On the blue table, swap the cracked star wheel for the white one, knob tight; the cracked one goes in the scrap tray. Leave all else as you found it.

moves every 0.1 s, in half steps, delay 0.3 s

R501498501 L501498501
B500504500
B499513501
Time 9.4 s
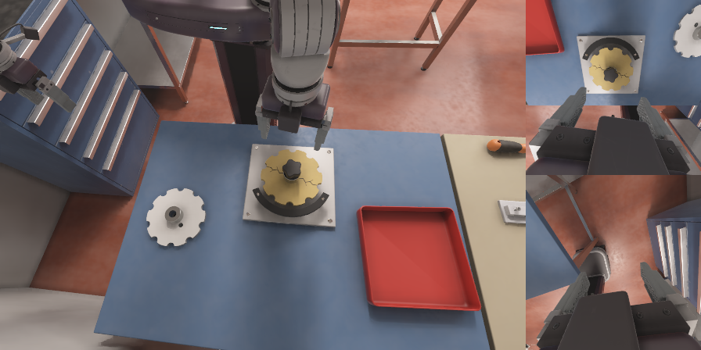C566 R355618352500600500404500528094e377500380 L506602311500600501404500528094e504489354

B499525502
L510502501 B499537503
R511494500 B498547503
B497555504
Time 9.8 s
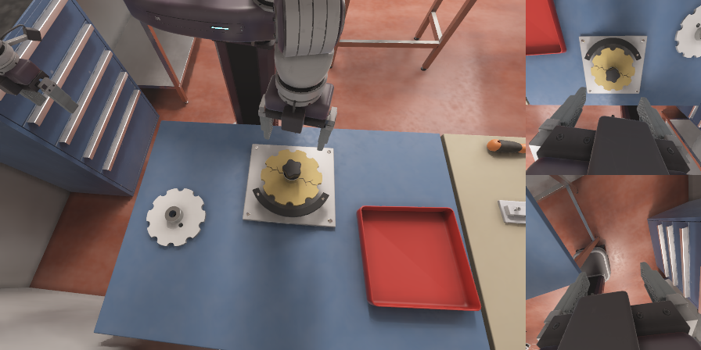C566 R357618351501600500404501528094e380500379 L509601311501600501404500528094e506489354

B497561504
B497563504
B497562504
B497558504
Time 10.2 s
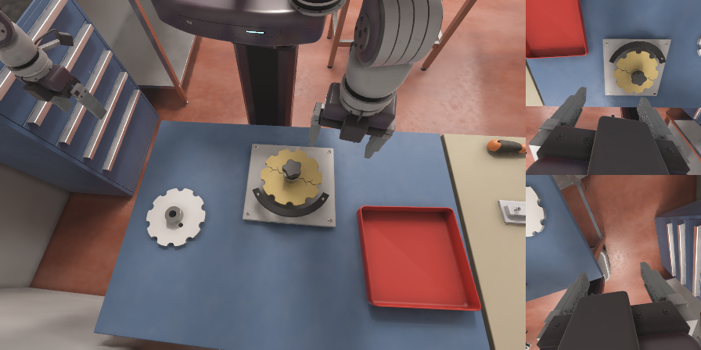C566 R384617344500600500404500526094e406500372 L536602305500600501404500527094e533489348

B498553504
B498545503
B499534502
B499522502
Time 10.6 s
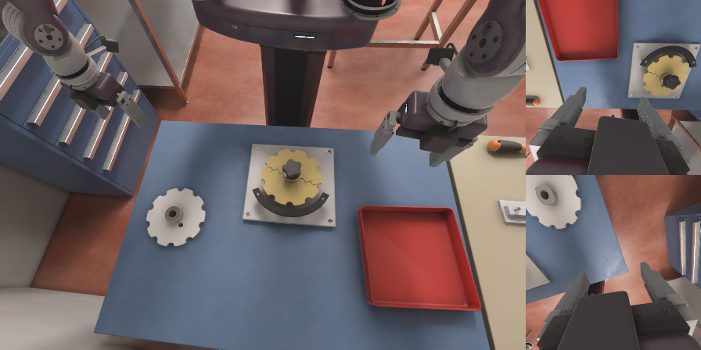C566 R408617338500600500403500525094e426500367 L560602301500600501403499526094e554489344

B500510501
hold
hold
hold
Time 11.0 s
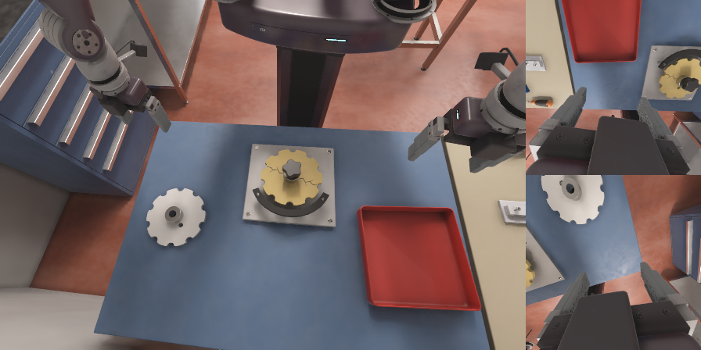C566 R422617334500600501403500525094e442500363 L574602298499600501403499525094e569489342

hold
hold
hold
hold
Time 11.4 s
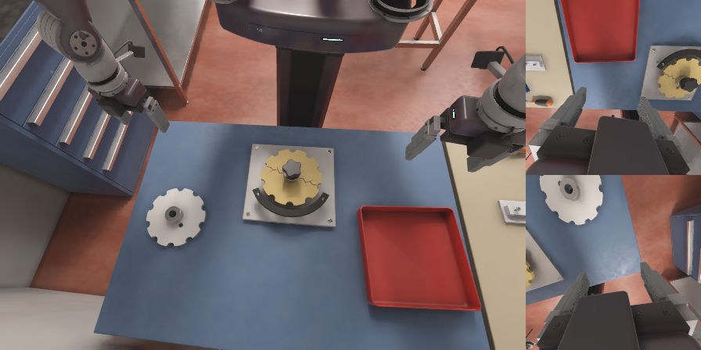C566 R420618334500600500403500525094e442500363 L573602298500600501403500525094e570489341

hold
R516500498500510500500
R538502493500524500500
R566504487499542501500
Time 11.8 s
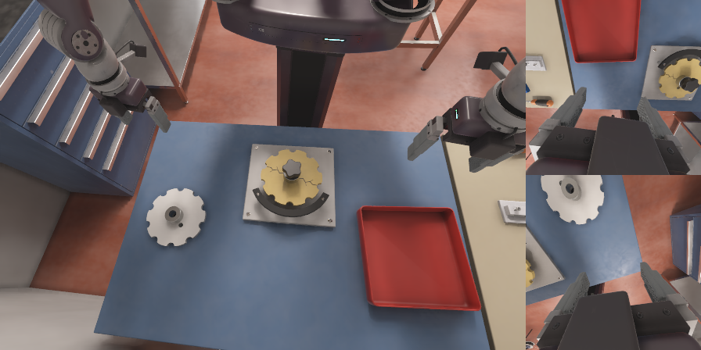C566 R421617334500600500403500525094e442500363 L574602298500600501403500525094e570489341

R590508482497558500500
R603510481499566499500
R606508478500568497500
R606510478499570499500
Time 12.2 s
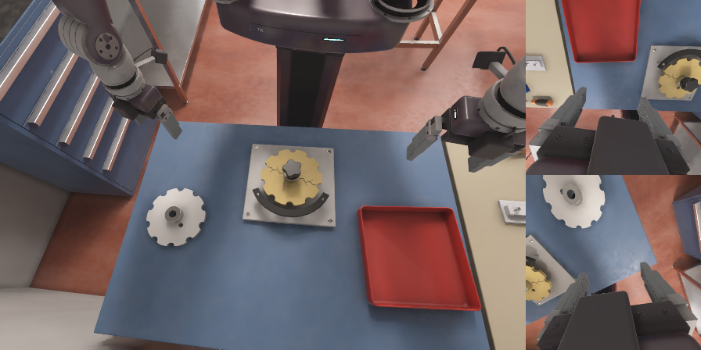C566 R434619331499600500415500553094e450500360 L573602298500600501403500525094e570489341

R606510478499570499500
R606510478499570496500
R607510479499570496500
R607510479499568499500
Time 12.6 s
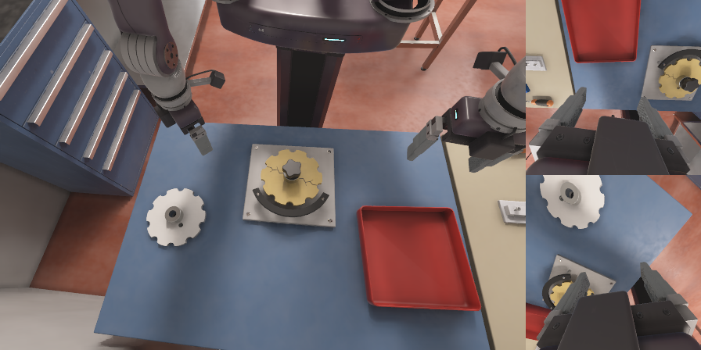C566 R457621325499600500454499589094e464501354 L573602298500600501403500525094e570489341

R607510477499568499500
R607508477499570496500
R606508478499570496500
R603510478497568497500
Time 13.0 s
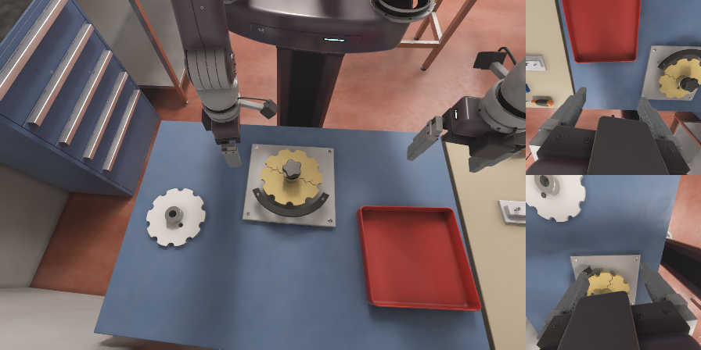C566 R480624320498600500505500600094e479504350 L574602298500600501403500525094e570489341

R597508481499564499500
R575506487500548497500
R547504493499530496500
R521500496497516497500
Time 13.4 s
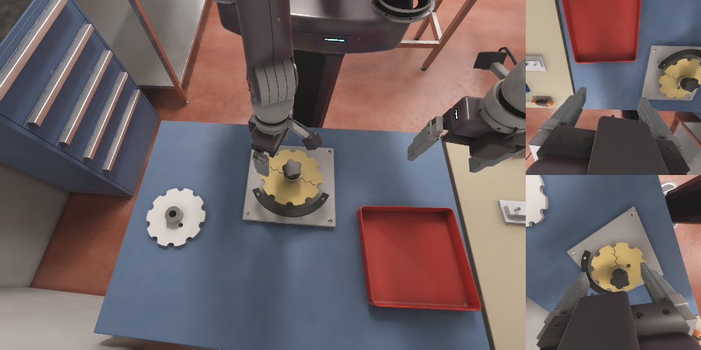C566 R500626315499600500549501587094e489507348 L574602298500600501403500525094e570489341

hold
hold
hold
hold
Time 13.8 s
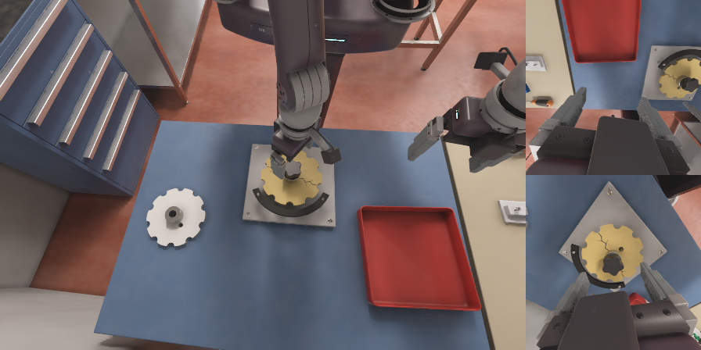C566 R509627313500600499566501575094e496510348 L574602298500600501403500525094e570489341

hold
hold
R497498503
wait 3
R500514500
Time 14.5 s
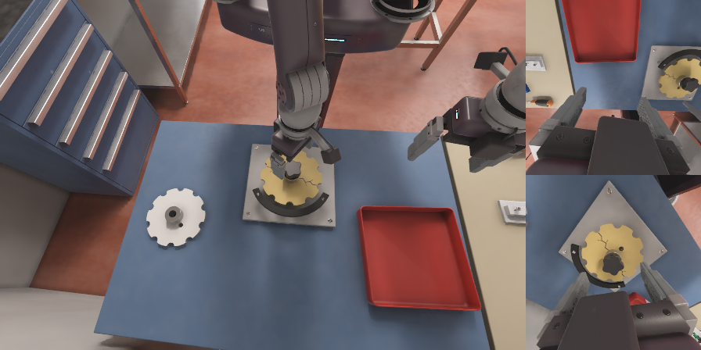C566 R509627313500600499566501575094e496510348 L574602298500600501403500525094e570489341

R500532500501500499482
R500548500
R500556497500500500500
R500548500
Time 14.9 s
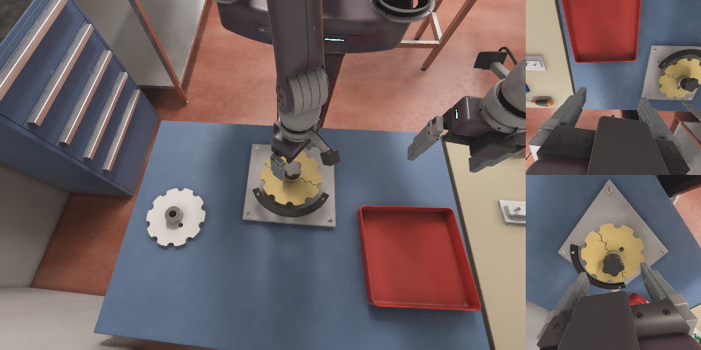C566 R509629312500600500566500575094e496511347 L574602298500600501403500525094e570489341

R500530503
R499514504
hold
hold
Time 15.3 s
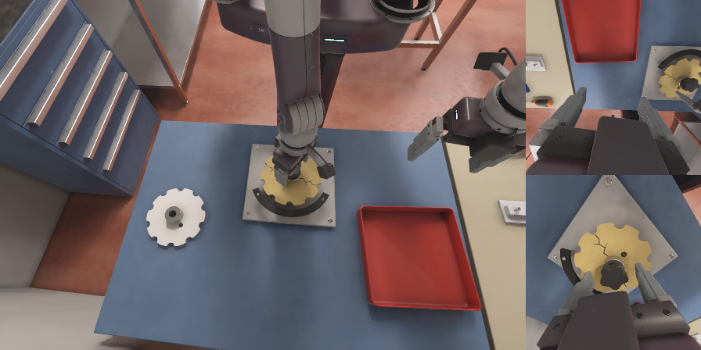C566 R509641312500600501566500575076e498521342 L574602298500600501403500525094e570489341

R499498501500500500460
R499498501500500500460
R499498501500500500460
R499498504500500500490
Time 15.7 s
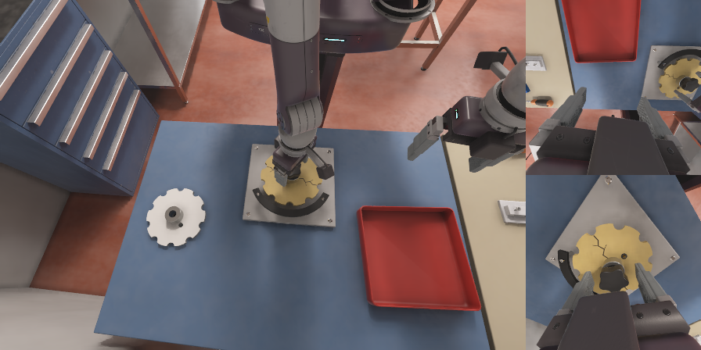C566 R509641312500600500566500575074e498521342 L574602298500600501403500525094e570489341

R499498504499492499490
R500498503500456500490
R500498503500418500500
R500498503500398500500
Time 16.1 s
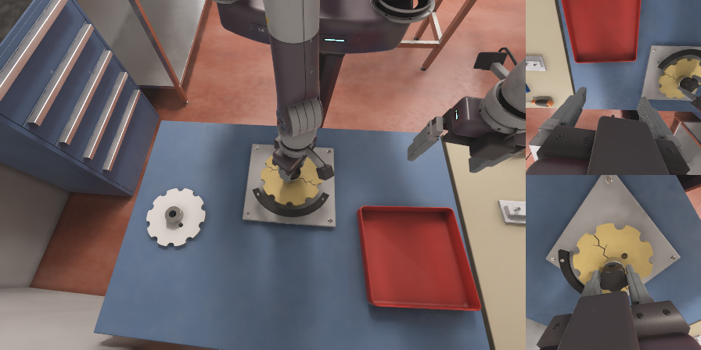C566 R509641312500600500564500577045e498521342 L574602298500600501403500525094e570489341

R500498503500394500500
R499498504500396500500
R499498504500398500500
R499498504500398500500
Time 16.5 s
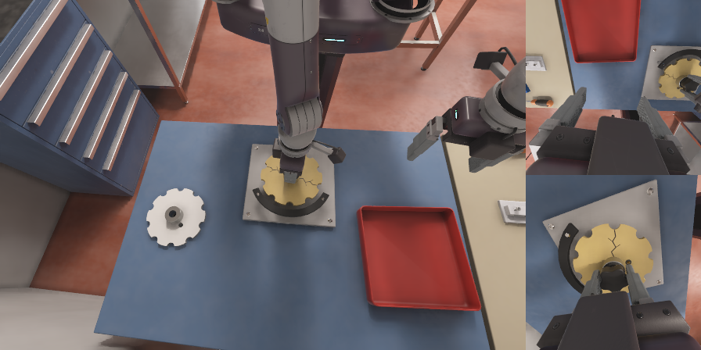C566 R509641312500600500500500600045e498521342 L574602298500600501403500525094e570489341

R500498506500396500500
R500498506500398500500
R500498506500398500500
R500498506500398500500
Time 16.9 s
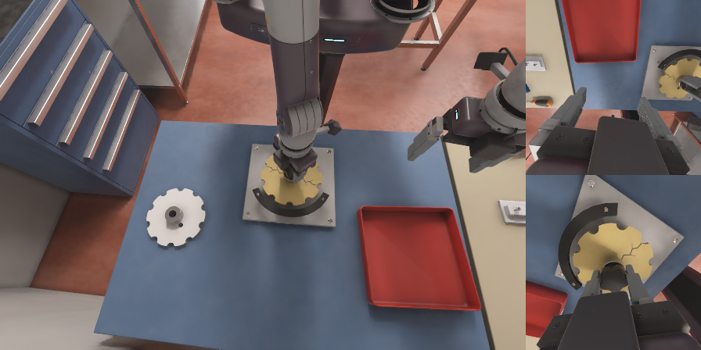C566 R509641311500600500436500577045e498521342 L574602298500600501403500525094e570489341

R500498506500398500500
R497498506500398500500
R497498506500396500500
R497498506500398500500
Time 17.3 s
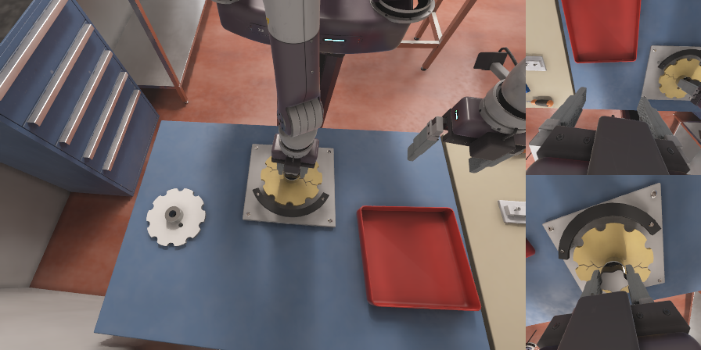C566 R509641311500600500400500499045e498521342 L574602298500600501403500525094e570489341

R497498506500398500500
R497498506500396500500
R497498506500398500500
R497498506500398500500
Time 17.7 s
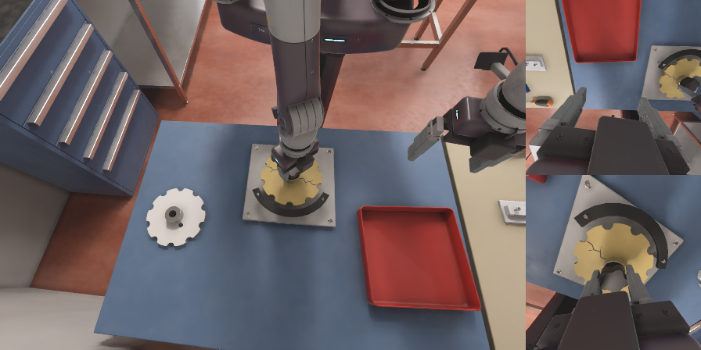C566 R509641311500600500424500436045e498521342 L574602298500600501403500525094e570489341

R497498506500398500500
R497498506500398500500
R496498504500398500500
R496498504500396500500
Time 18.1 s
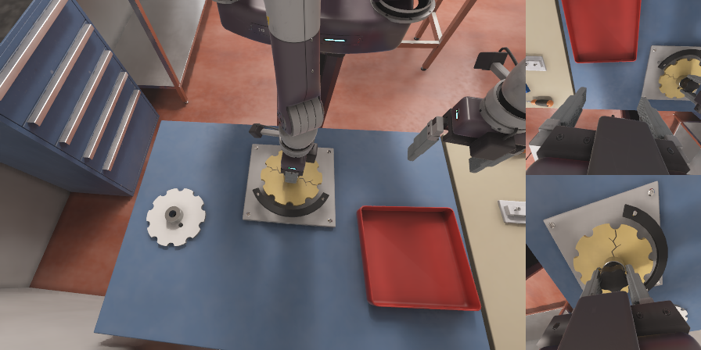C566 R509641312500600500502500400045e498521342 L574602298500600501403500525094e570489341

R497498503500398500500
R497498503500398500500
R497498503500396500500
R497498503500398500500
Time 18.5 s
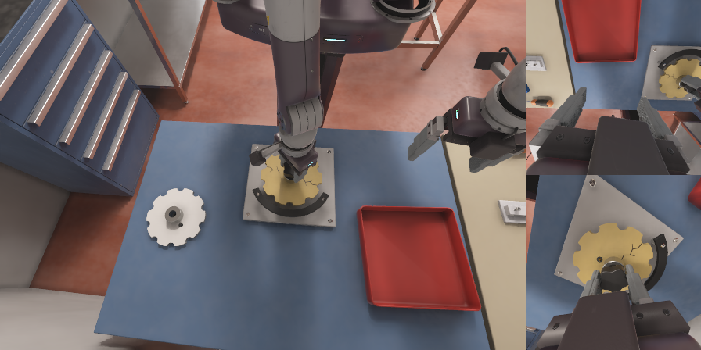C566 R509641312500600500572500431045e498521342 L574602298500600501403500525094e570489341

R497498503500406500500
R497498503500440500500
hold
hold
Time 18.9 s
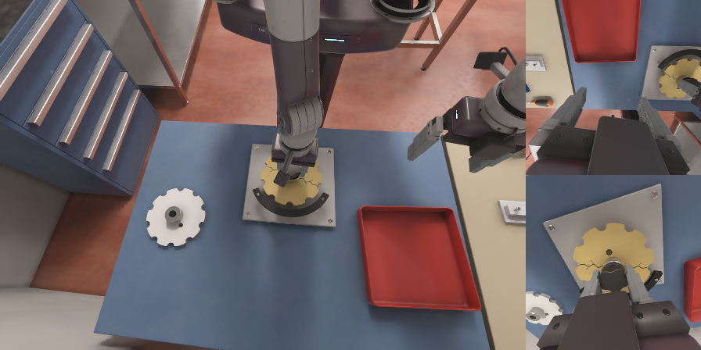C566 R509641312500600500600500492045e498521342 L574602298500600501403500525094e570489341

hold
R497498503500542500515
R497498503500586500513
R497498503500600500500
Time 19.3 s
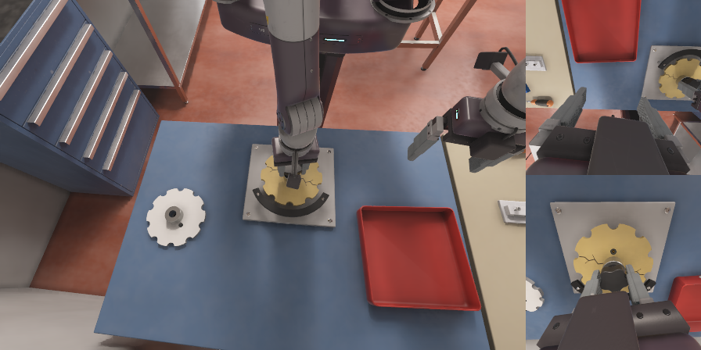C566 R509641312500600500600500509045e498521342 L574602298500600501403500525094e570489341

R500498503500602500500
R500498503500602500500
R499498501500600500500
R499498501500600500500
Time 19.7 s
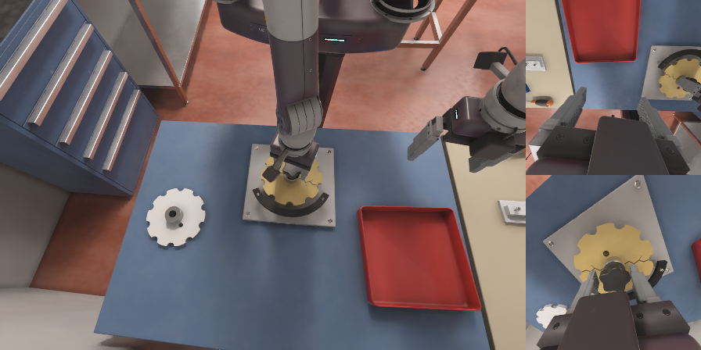C566 R509641312500600500581500442058e498521342 L574602298500600501403500525094e570489341

R499498501500600500500
R500498503500602500500
R500500503500602500500
R497500503500600500500
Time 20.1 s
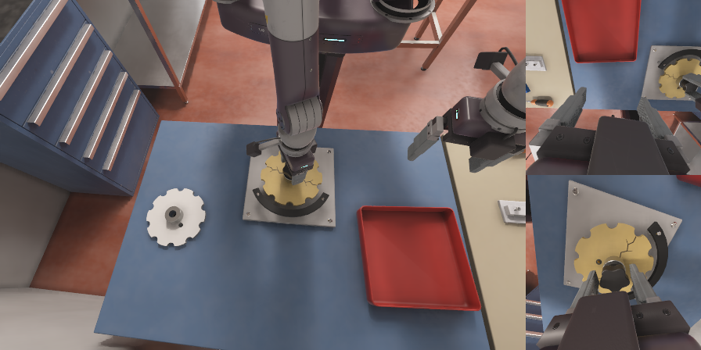C566 R509641312500600500527500404058e498521342 L574602298500600501403500525094e570489341

R497498503500600500500
R499498501500600500500
R500498503500600500500
R499498504500600500500
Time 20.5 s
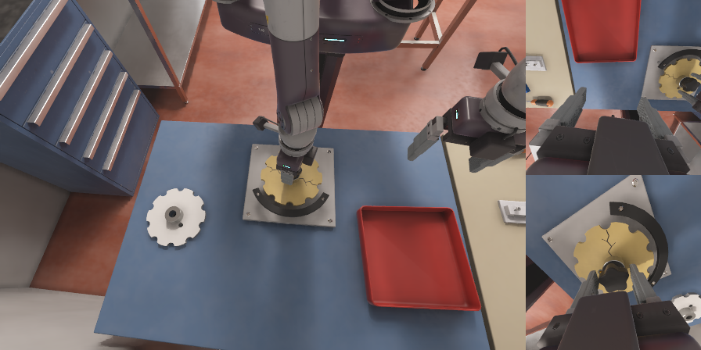C566 R509641312500600500452500412058e498521342 L574602298500600501403500525094e570489341

R497498503499602499500
R499498501499602499500e501498493 Le500502500
R499498501501600499500
R499498501501600499500
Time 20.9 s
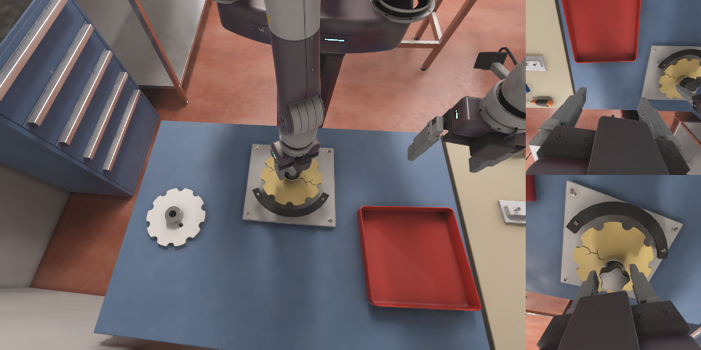C566 R509641312500600500402500480058e498521343 L574602298500600501403500525094e570489341

R499498501500600500500
R500498503500600500500
R500498503499602499500
R499498501499600499500
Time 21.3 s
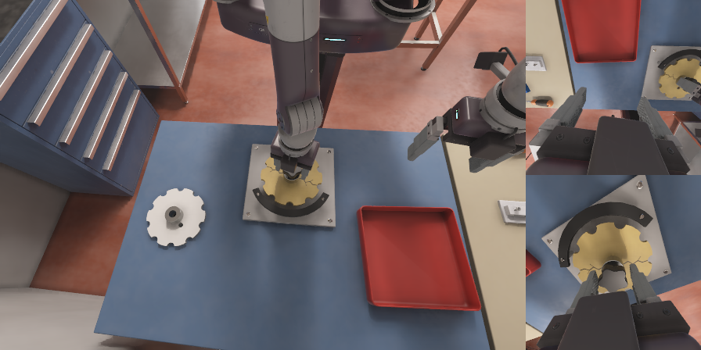C566 R509641312500600501411500546058e498521342 L574602298500600501403500525094e570489341

R497500503500600500500
R499500501500600500500
R500498503500594500500
R500498503500558500500
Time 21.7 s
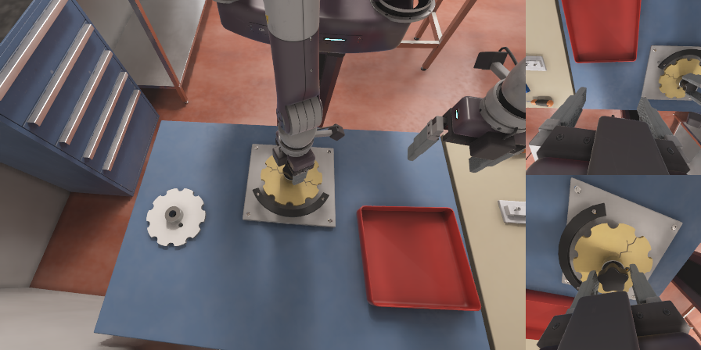C566 R509641312500600500469500595058e498521342 L574602298500600501403500525094e570489341

R499498501500512500460
R497498503500460500460
R497498503500418500460
R499498504500400500490
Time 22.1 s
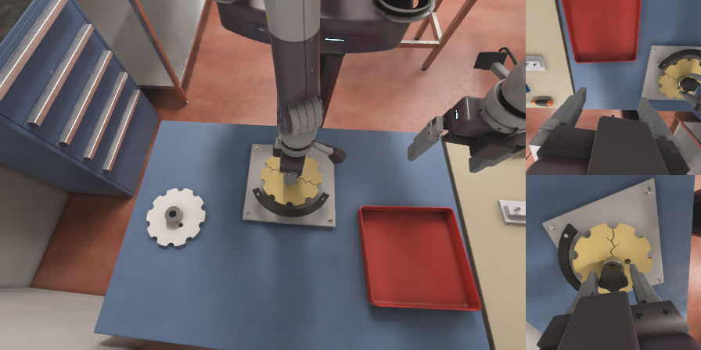C566 R509641312500600500521500598048e498521342 L574602298500600501403500525094e570489341

R499498504500398500490
R499498504500400500490
R499498504500398500500
R499498504500398500500
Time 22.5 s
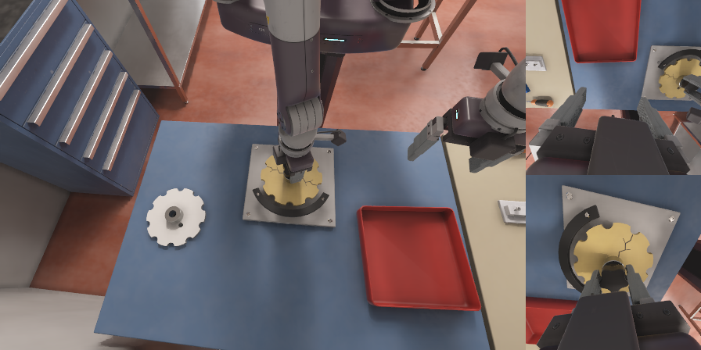C566 R509641312500600500463500593046e498521342 L574602298500600501403500525094e570489341

R499498504500400500500
R499498504500400500500
R499498504500400500500
R499498504500400500500
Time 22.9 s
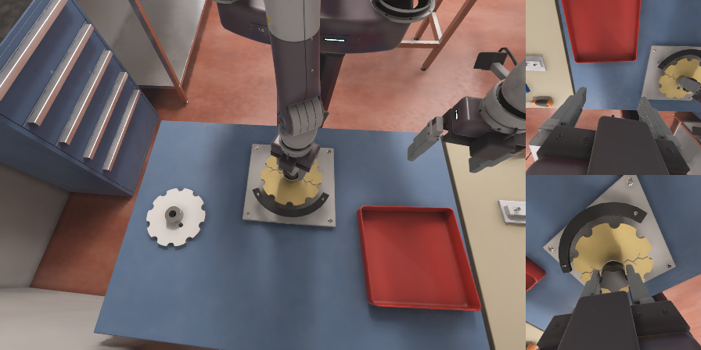C566 R509641312500600500408500540046e498521342 L574602298500600501403500525094e570489341

R499498504500398500500
R499498504500398500500
R499498504500400500500
R499498504500400500500
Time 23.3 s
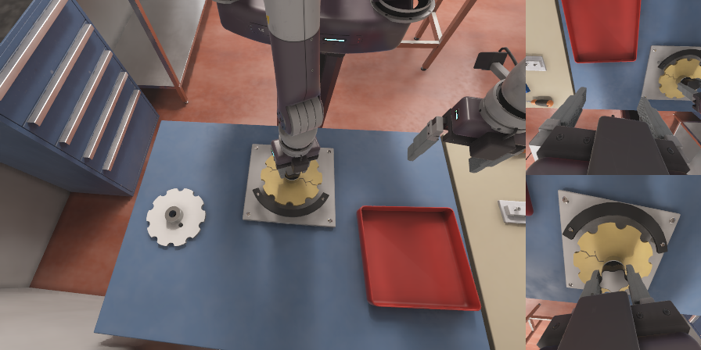C566 R509641312500600500406500465046e498521342 L574602298500600501403500525094e570489341

R499498504500398500500
R499498504500398500500
R499498504500400500500
R499498504500400500500
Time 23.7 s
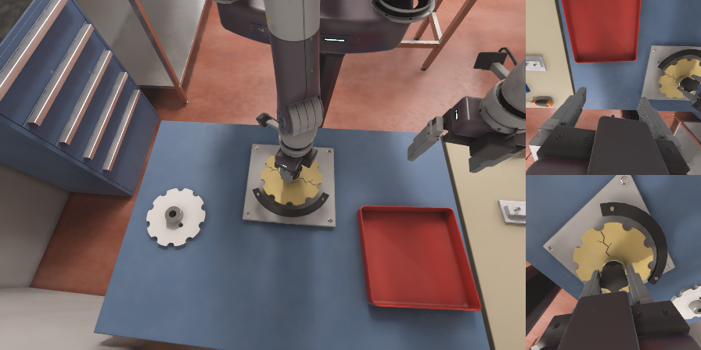C566 R509641312500600500458500409046e498521342 L574602298500600501403500525094e570489341

R499498504500400500500
R499498504500398500500
R499498504500398500500
R499498504500400500500
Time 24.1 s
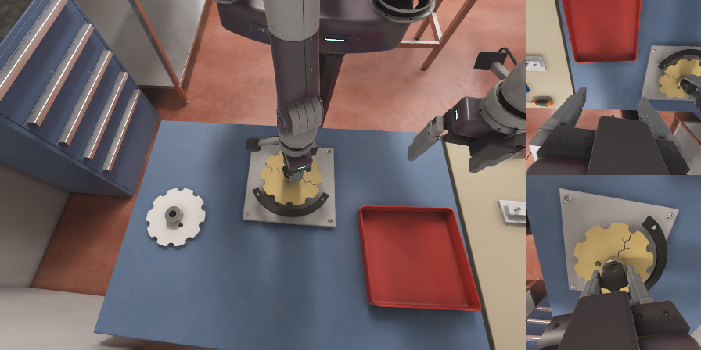C566 R509641311500600500542500409046e498521342 L574602298500600501403500525094e570489341

R499498504500400500500
R499498504500400500500
R499498504500406500500
R499498504500442500500
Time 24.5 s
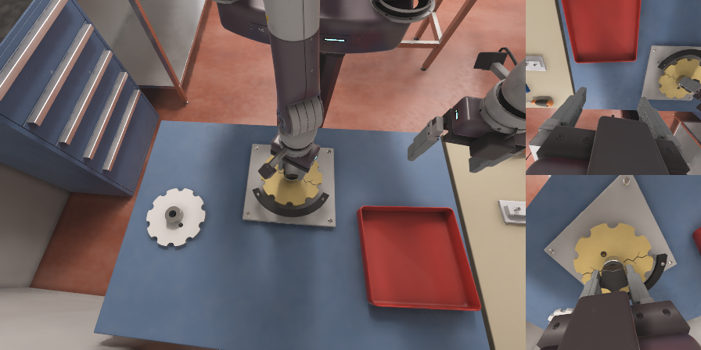C566 R509640311500600500590500456046e498521342 L574602298500600501403500525094e570489341

R499498504500480500500
hold
hold
R499498504500548500514
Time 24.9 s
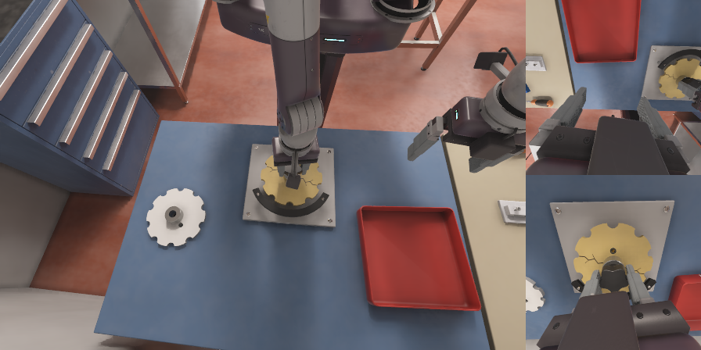C566 R509640311500600500600500509046e498521342 L574602298500600501403500525094e570489341

R499498504500594500512
R499498504500608500500
R499498501499608499500
R499498501500608500500
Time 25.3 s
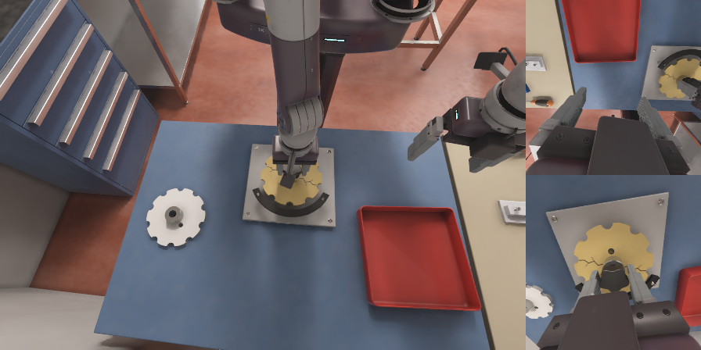C566 R509641312500600501599500486060e498521342 L574602298500600501403500525094e570489341

R499498501500608500500
R499498501500608500500
R499498501500608500500
R499498501500606500500
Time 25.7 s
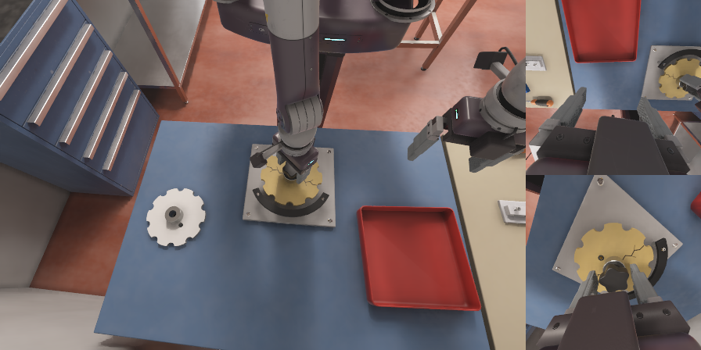C566 R509640312500600500556500417058e498521342 L574602298500600501403500525094e570489341

R499500504500606500500
R499500504500608500500
R499498501500608500500
R499498501500608500500
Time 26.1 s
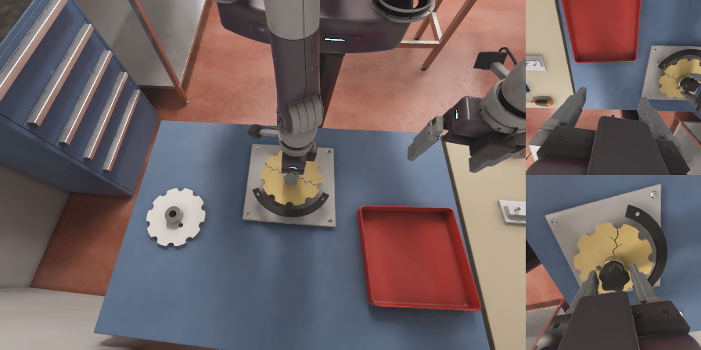C566 R509640312500600500477500403058e498521342 L574602298500600501403500525094e570489341

R497498503500608500500
R499498504500606497500
R500498503499606499500
R499498501500608500500
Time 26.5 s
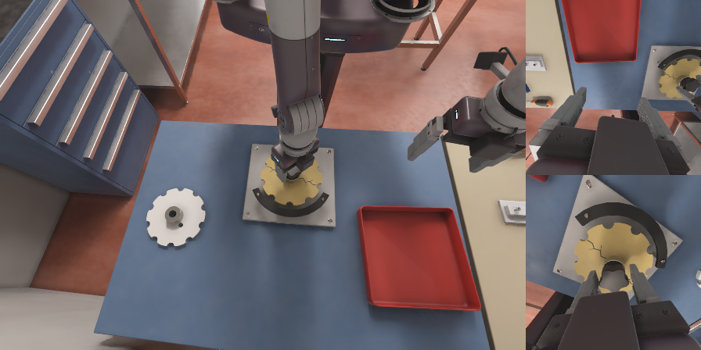C566 R509640312499600500408500460058e498521342 L574602298500600501403500525094e570489341

R499498501500608500500
R497498503500608500500
R499500504499608499500e501498493 Le500502500
R499498501499606499500
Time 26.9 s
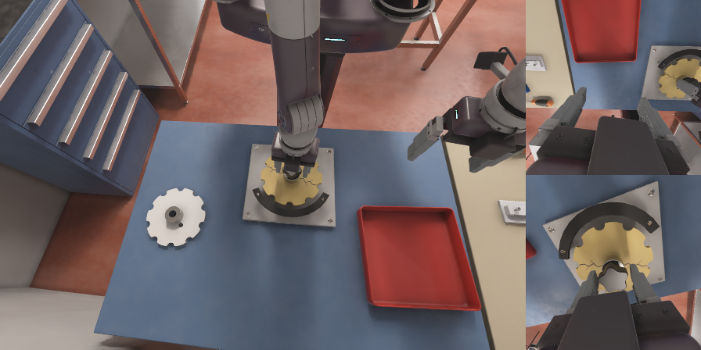C566 R509640312500600500405500531058e498521343 L574602298500600501403500525094e570489341

R499498501500606500500
R499498501500606500500
R500498503499608499500
R500498503499608499500
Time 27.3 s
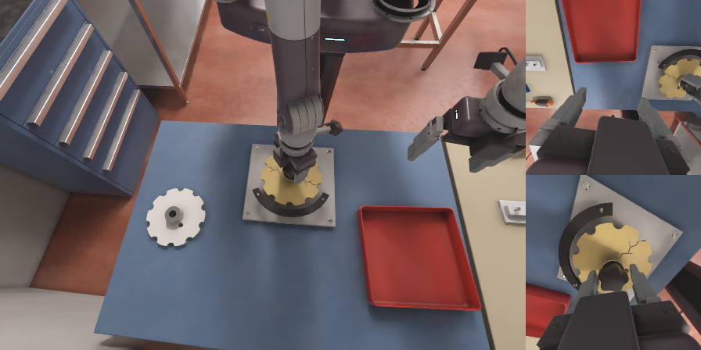C566 R509640312500600500468500595058e498521342 L574602298500600501403500525094e570490342

R499498501500608500500
R499498501500608500500
R499498501499600499500
R497498503499560499500
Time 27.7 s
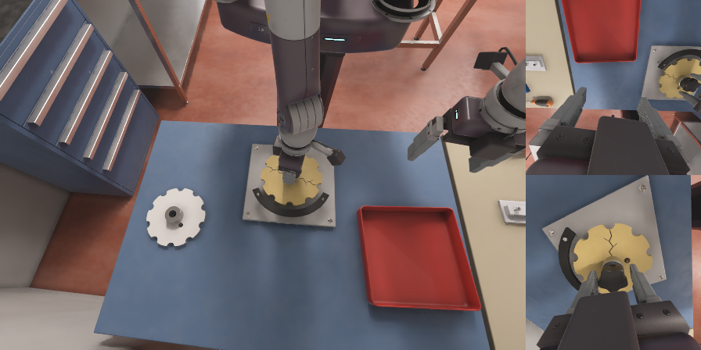C566 R509640312500600500548500588058e498521342 L574602298500600501403500525094e570490342

R499498504500512500460
R500498503500456500460
R499498501500412500460
R500498503500394500490
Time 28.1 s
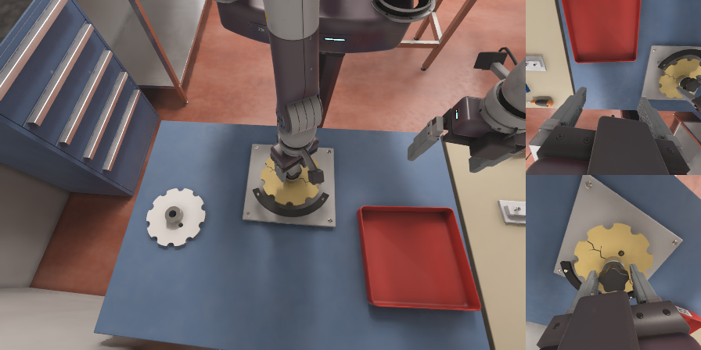C566 R509640312500600500583500556058e498521342 L574602298500600501403500525094e570490342

R500498503500392500490
R500498503500392500490
R500498503499392501500
R499498504499392501500
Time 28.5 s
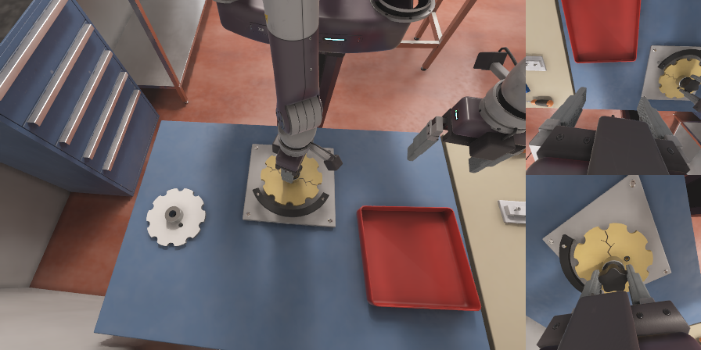C566 R509640312500600500532500595046e498521342 L574602298500600501403500525094e570490342

R500498506500394500500
R500498506500394500500
R500498506500392500500
R500498506500392500500
